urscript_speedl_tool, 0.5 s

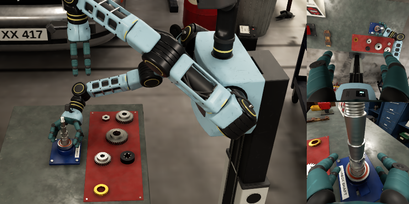R -323 1212 1378, -24 50 -83, -96 0 28, 89, tips 19 -53 131, 19 52 131, -19 53 131, -19 -52 131. L -199 721 1190, 0 100 0, -16 0 99, 112, tips 19 66 131, 19 -66 131, -19 -66 131, -19 66 131. Base. Camera 1278, 2 59 81, 100 -3 0

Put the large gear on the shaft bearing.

speedl(in_tool([-0.061, -0.035, -0.151, 0.00, 0.00, 0.00]), a=5) # right
rq_move(27) # right
set_thumb([0.000, -0.010, 0.000]) # right
set_index([0.000, 0.011, 0.000]) # right
set_middle([0.000, 0.009, 0.000]) # right
set_ring([0.000, -0.012, 0.000]) # right
speedl(in_tool([0.000, 0.001, 0.000, 0.00, 0.00, 0.00]), a=5) # left
rq_move(0) # left
set_thumb([0.000, 0.000, 0.000]) # left
set_index([0.000, 0.000, 0.000]) # left
set_middle([0.000, 0.000, 0.000]) # left
set_ring([0.000, 0.000, 0.000]) # left
set_base([0.000, 0.000, 0.000])
